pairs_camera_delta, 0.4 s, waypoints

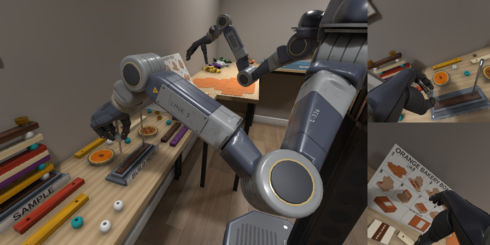R 76 -356 1076, -10 86 50, -91 -28 31, 96, tips 15 -12 123, 21 106 124, 4 106 125, -13 107 122, -28 104 102. L -183 35 527, 2 75 66, 98 11 -14, 15, tips 14 -32 124, 23 -63 125, 6 -62 125, -10 -43 56, -22 -42 50. Base. Camera 412, 2 -90 -44

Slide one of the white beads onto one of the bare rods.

R: position x=+0 y=+0 z=+0 thumb thumb_x=+0 thumb_y=+0 thumb_z=+0 index index_x=+0 index_y=+0 index_z=+0 middle middle_x=+0 middle_y=+0 middle_z=+0 ring ring_x=+0 ring_y=+0 ring_z=+0 | L: position x=-1 y=+64 z=+32 rotation rx=+0.0 ry=-0.1 rz=+0.1 grip=-15 thumb thumb_x=+1 thumb_y=-20 thumb_z=-7 index index_x=-1 index_y=+10 index_z=-3 middle middle_x=+0 middle_y=+11 middle_z=-5 ring ring_x=+0 ring_y=+1 ring_z=+0 little little_x=+0 little_y=+0 little_z=+0 | base forward=+0 left=+0 turn_left=+0.0
